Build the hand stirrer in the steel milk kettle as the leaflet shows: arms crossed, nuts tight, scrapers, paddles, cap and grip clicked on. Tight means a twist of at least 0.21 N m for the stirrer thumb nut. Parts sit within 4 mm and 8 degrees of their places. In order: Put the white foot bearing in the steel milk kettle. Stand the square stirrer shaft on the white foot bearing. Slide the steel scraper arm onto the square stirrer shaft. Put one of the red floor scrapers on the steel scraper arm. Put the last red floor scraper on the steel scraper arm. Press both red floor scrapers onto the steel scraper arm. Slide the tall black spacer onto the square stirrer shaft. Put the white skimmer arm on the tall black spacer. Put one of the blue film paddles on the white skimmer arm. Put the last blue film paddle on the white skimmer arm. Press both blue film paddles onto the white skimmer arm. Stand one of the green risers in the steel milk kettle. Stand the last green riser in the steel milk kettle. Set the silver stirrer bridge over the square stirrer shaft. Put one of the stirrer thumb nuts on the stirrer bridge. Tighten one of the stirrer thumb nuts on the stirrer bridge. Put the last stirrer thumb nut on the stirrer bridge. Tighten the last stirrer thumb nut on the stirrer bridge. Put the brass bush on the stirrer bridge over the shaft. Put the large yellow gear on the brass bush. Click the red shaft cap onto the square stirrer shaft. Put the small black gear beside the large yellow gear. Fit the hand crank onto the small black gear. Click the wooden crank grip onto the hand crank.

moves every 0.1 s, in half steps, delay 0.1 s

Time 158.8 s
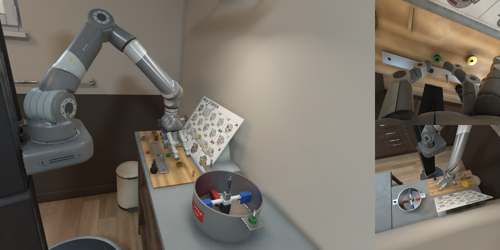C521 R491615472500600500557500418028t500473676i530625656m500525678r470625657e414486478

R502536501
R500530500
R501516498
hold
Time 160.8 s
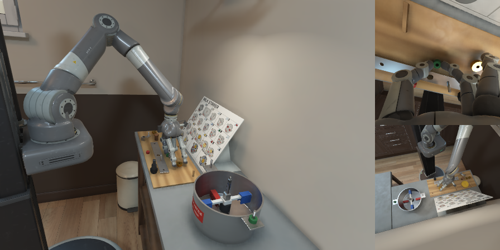C521 R491622471500600500557500418016t500478676i530605672m500518678r470604672e417489480

R501458498
R504438493500498500500
R514424482500494500500t500508497i500495502r500498501
R531418462499482502500
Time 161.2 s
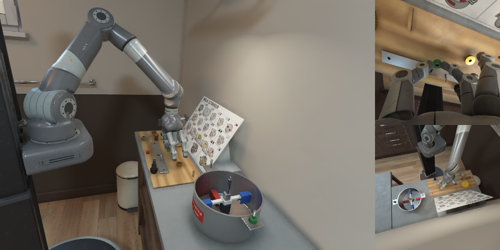C521 R492612470500600500558500419016t500478676i530598675m500518678r470600675e414485477

R546418443501470503500
R557428428501464503500e539468443
R565440418501460504500e550480449
R568452415501460504500e560490452
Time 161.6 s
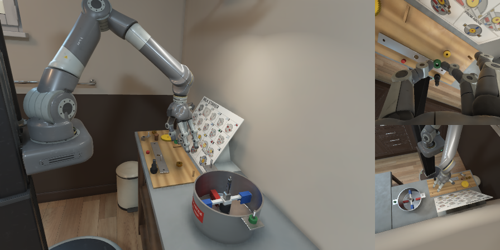C521 R502595457499600501575501434016t500479676i530595676m500518678r470598675e417476464

R571458412501460503500e564496453
R571464410501460503500e566502458
R571468410501460503500e568510459
R571470410501462503500e568516459
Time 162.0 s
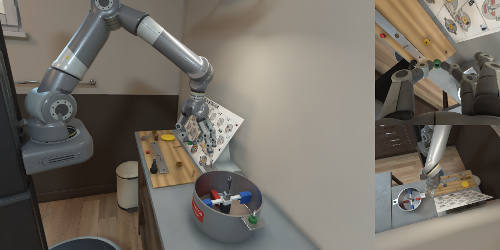C521 R519585435496600502593505464016t500479676i530595676m500518678r470598675e434475451

R571472410499466502500e567520461
R565476416500476500500e562522465
R556484430500488500500
R538502454
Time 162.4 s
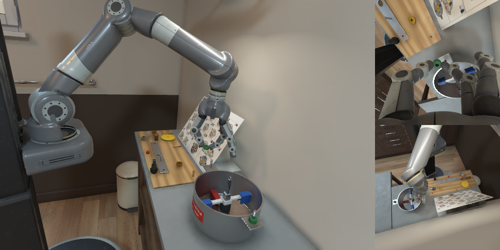C521 R532581418494600501598506482016t500479676i530595676m500518678r470598675e445479445

R521518475
R508514490
hold
hold
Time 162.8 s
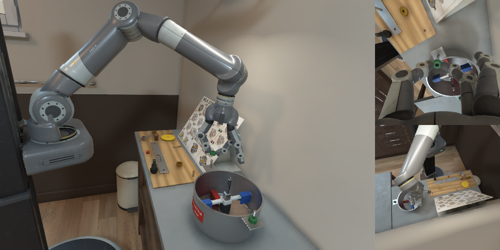C521 R536583413494600501598506483016t500479676i530595676m500518678r470598675e452482442

hold
R499514502
R499526502499498497500
R500530500
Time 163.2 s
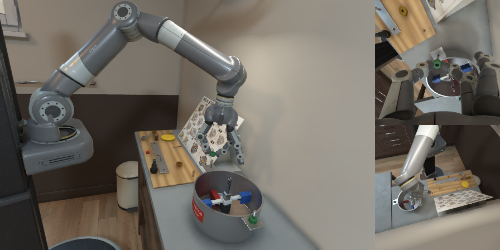C521 R536586413495600500598505483016t500479676i530595676m500518678r470598675e452483443

R500524500
R498522499
R498518499
R500510500
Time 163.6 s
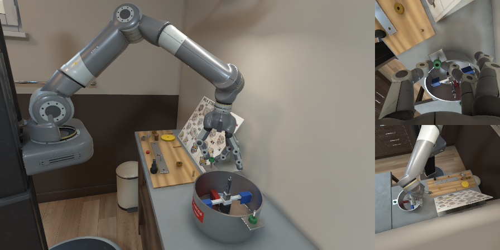C521 R536591413495600500598505483016t500479676i530595676m500518678r470598675e453484443

hold
hold
hold
R500514500
R500528500
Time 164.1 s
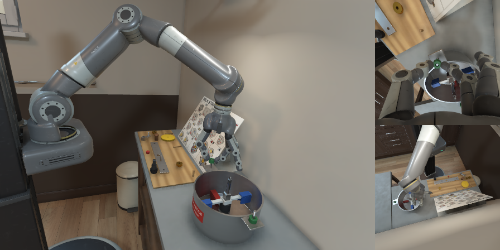C521 R536591413495600500599505483016t500479676i530595676m500518678r470598675e453484443

R500528500
R500520500
R498510499
hold
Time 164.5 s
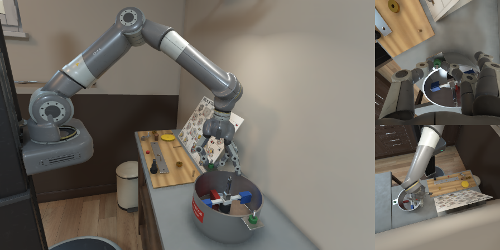C521 R536597413495600500598505483016t500479676i530595676m500518678r470598675e455486444

R500500500
hold
Rt500506498m500491497r500499500
Rt500502499m500497499
Rt500499500m500501500r500501500
Rt500498500m500502500r500501500
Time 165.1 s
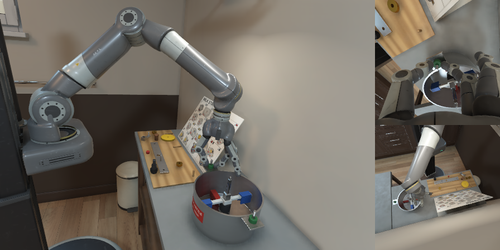C521 R536597413495600500599505483017t500478676i530595676m500519678r470597675e455486444

Rt500497500m500503500
Rt500496500m500504500
Rt500496500i500514493m500505500r500512492
Rt500498500i500520489m500503500r500519488
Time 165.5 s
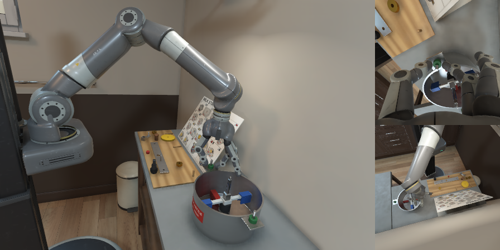C521 R536597413495600500599505483023t500475676i530595676m500522678r470599675e455486444

Ri500522486r500520487
Ri500516489r500514489
R500498500i500511491r500508493
R500488500
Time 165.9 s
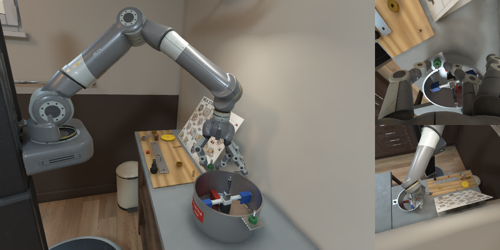C521 R536597413495600500599505483028t500473676i530620661m500524678r470619662e455486444

R500478500i500503497r500503497
R500478500i500502498r500503497
R500482500
R500488500r500506494
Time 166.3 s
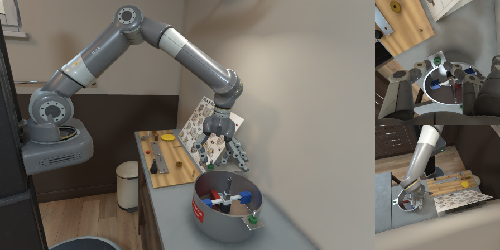C521 R536593413495600500598505483028t500473676i530624657m500524678r470618663e454485443

hold
R500500500
hold
Rt500499500m500501500r500505496
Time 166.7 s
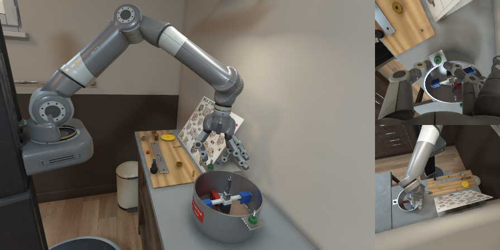C521 R536592413495600500598505483028t500473676i530624657m500524678r470619662e454484443

Rt500490504m500510503
Rt500469507m500531506r500505496
Rt500449504m500549503
Rt500446497m500549497r500502498
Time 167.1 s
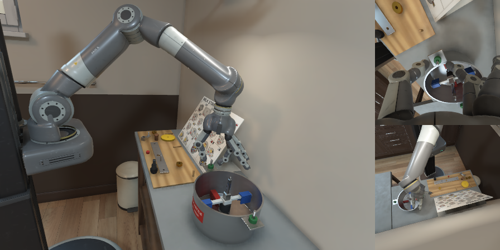C521 R536592413495600500598505483065t500456682i530624657m500544684r470623659e454484443

Rt500463494m500537494
Rt500479494m500520495
Rt500489495
Rt500493497
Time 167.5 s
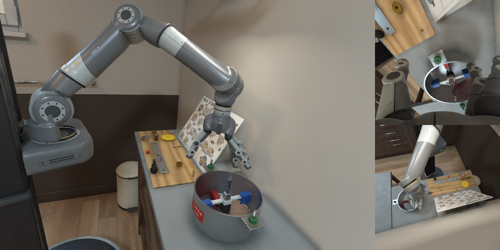C521 R536592413495600500598505483152t500411678i530624657m500589679r470624657e454484443

R497498501t500501498m500497499
R485490514t500511500m500489500
R469484530t500512500m500489500
R448492550500496500500t500511500m500489500e451472522
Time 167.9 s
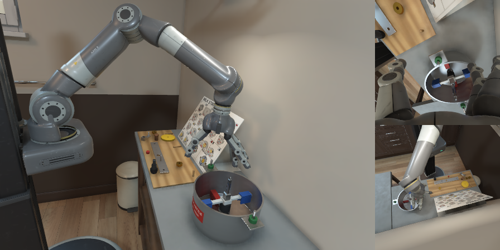C521 R534590415495600500598505483143t500415676i530624657m500582679r470624657e450482444

R430506568500490500500t500508499m500490499e437468526
R419516581500482500500t500507499m500490499e429464519
R414520583501476498500t500506500m500489500e425464511
R412522583501472498500t500506500m500488500
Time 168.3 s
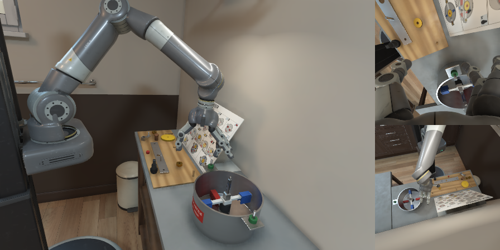C521 R519592430497600500600503493120t500426676i530624657m500569678r470624657e434474449

R412524583498472499500t500507500m500488500
R414526583500472500500t500508500m500488500
R414528583501472498500t500509500m500488500
R415532582501472498500t500509500m500488496
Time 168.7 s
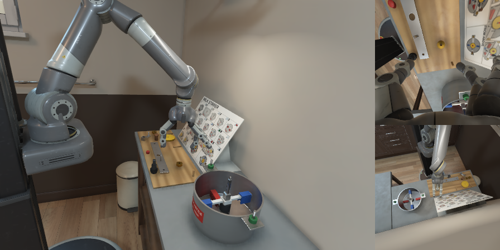C521 R502597447498600499599502512101t500432676i530624657m500556678r470624657e423469448

R418538578503474499500t500509500m500488491
R429546569502482501500t500509500m500487484
R442550555500492500500t500510500m500495493e483510532
R464548533t500509500m500496493
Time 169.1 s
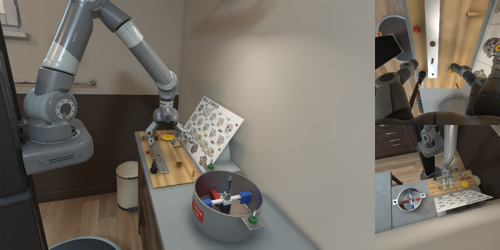C521 R483607466500600500595500531071t500443676i530624657m500537666r470624657e414468452

R485542514t500511494m500498495
R497526501502500501500t500512489
Rt500512485
Rt500509491m500498499
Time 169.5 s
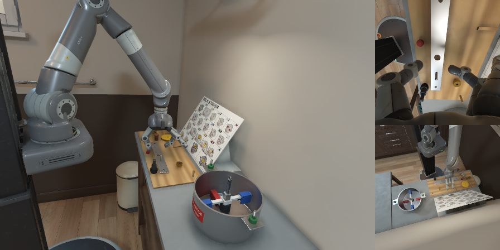C521 R480615469500600499595500531054t500457669i530624657m500534660r470624657e416471456

Rt500503502i500497503m500495499r500496503
Rt500498500i500501500m500501500r500500499
R500502500t500500495m500502500r500501499
R500514500t500500495i500501499m500503501
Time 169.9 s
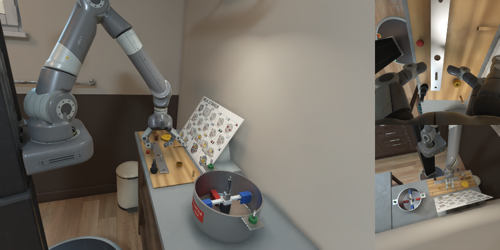C521 R480614469500600500595500531046t500462665i530623658m500532659r470622659e416471456

R502526501t500500497
R502532501
R502532501t500500499
R501532498
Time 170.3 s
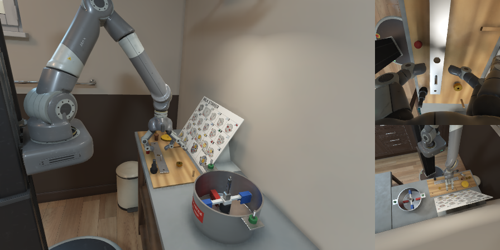C521 R480620469500600500595500531049t500463659i530624657m500535660r470625657e420474459

R501532498
R498528499
R500522500
R498512499
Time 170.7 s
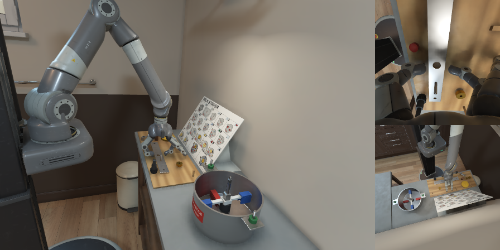C521 R480627469500600500595500531048t500463658i530624657m500535660r470625657e424477462

hold
hold
R500496500
R500490500
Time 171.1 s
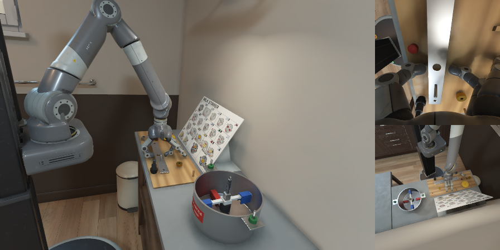C521 R480628469500600500595500531048t500463658i530624657m500535660r470624657e424477462

hold
R500496500
hold
hold
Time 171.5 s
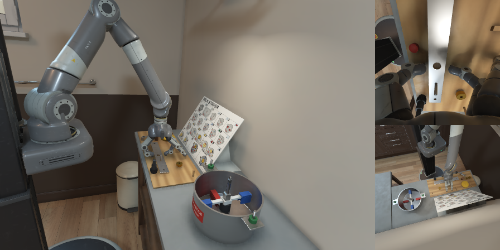C521 R480626469500600500595500531048t500463658i530624657m500535660r470624657e423476461

Rt500504500m500496500
Rt500511500m500489500
Rt500501500i500499501m500497499r500499501
Rt500504500i500501500m500498500r500501500
Rt500500499m500499500
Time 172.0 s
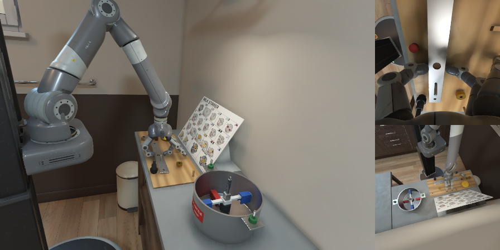C521 R480626469500600500595500531036t500469658i530624657m500528660r470624657e423476461

Rt500503499i500498502m500494499r500498502
Rt500503500i500499501m500497500r500499501
Rt500501500m500499500
Rt500503499i500499501m500497498r500499501
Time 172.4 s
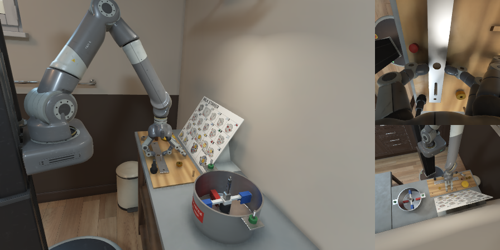C521 R480626469500600500595500531032t500470658i530624658m500526660r470624658e423476461

Rt500505498i500494505m500493497r500494505
Ri500490508m500492496r500490508
Rt500507497m500490496
Ri500492506r500492506
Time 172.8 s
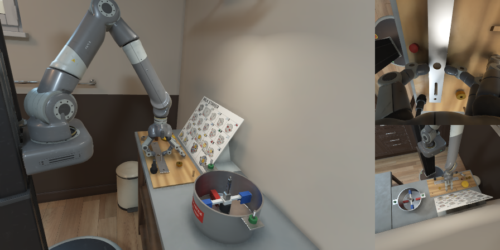C521 R480626469500600500595500531032t500470658i530616665m500526660r470616664e423476461

Ri500492505r500492505
Ri500492505r500492505
Ri500492505r500492505
Ri500492505r500492505
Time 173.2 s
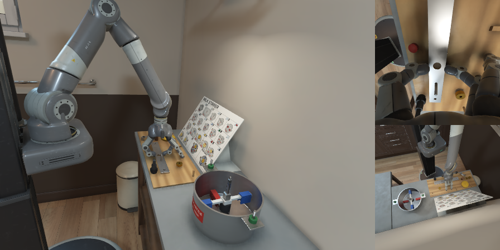C521 R480626469501600500595499531032t500471658i530610668m500526660r470610668e423476461

R498498499
R498480499i500492505r500492505
R499460497
R507440492i500495503r500495503
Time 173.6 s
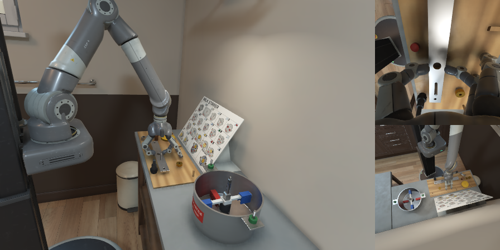C521 R480622469501600500595499531032t500471658i530602673m500526660r470602674e420474459

R514424482
R525416462e474468450
R538418441e484472446
R548428425e498480449
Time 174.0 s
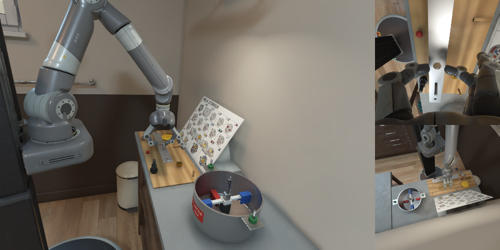C521 R485605461501600500595499531031t500471658i530600675m500526660r470599675e415466448

R554440417499498502500
R559450410
R560456406
R560462406
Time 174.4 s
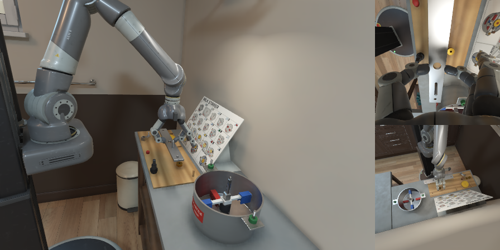C521 R495594444500600501595500532031t500471658i530599675m500526660r470599675e417464440

R560466406
R561468404498498499500
R561468404e542512495
R559470403e547516496
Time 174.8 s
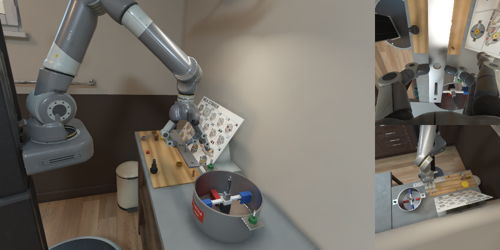C521 R510586420500600500594500534031t500471658i530599675m500526660r470599675e427466436

R558470405e552518490
R560470406e556520484
R561472404501498498500e559524481
R561476404
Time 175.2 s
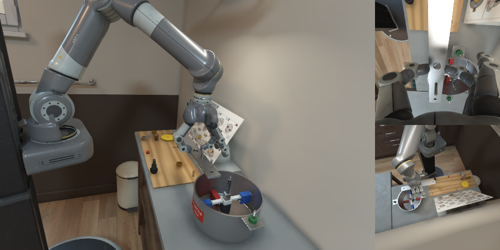C521 R521580401499600500594500534031t500471658i530599675m500526660r470599675e436469434

R558482405
R553496414
R545512426
R529526457
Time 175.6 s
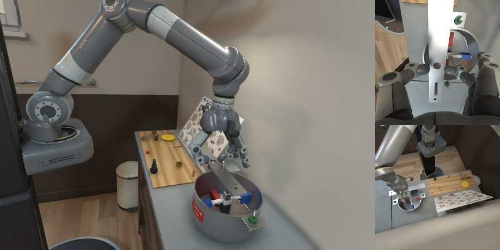C521 R534579379499600501594500534031t500471658i530599675m500526660r470599675e453479426

R510532482
R500522500
hold
hold
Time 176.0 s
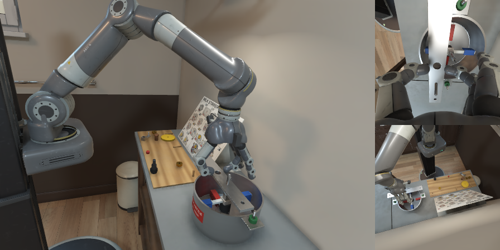C521 R536584377500600500594500534031t500471658i530599675m500526660r470599675e456481425

hold
hold
R511498504
R522500509
R526504511
